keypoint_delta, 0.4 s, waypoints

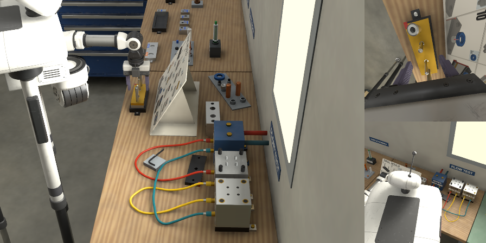R -206 1144 1811, 0 100 0, 100 0 -4, 68. Base. Camera 1230, -1 59 81, 100 1 0

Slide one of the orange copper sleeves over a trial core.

R525416496508502516507497509 B500500500
